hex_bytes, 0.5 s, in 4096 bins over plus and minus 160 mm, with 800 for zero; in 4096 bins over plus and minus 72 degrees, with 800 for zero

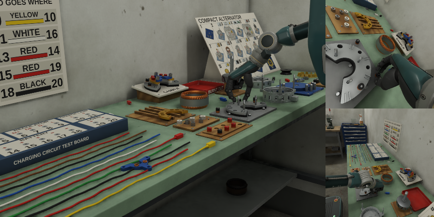R 265 348 1366, 1 100 0, -98 1 21, 21, tips 15 28 124, 24 65 125, 6 65 125, -10 40 66, -21 39 60. Base. Camera 368, -1 27 96, 100 4 0

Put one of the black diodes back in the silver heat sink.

7FA802803800800800E168008428007FF7CA8008007AB7FA800800800800800800800800800
